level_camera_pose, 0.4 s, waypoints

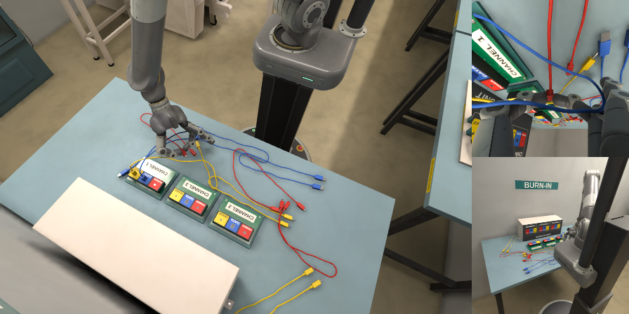R -173 767 445, 28 88 -39, 77 4 63, 7, tips 0 -17 158, 30 100 174, 0 13 159, -30 99 174. Base. Camera 839, 1 87 49, 100 -1 0
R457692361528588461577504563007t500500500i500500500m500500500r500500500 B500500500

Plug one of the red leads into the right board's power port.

R462688356496597476562521575000t500510495i500496502m500485493r500496502 B500500499
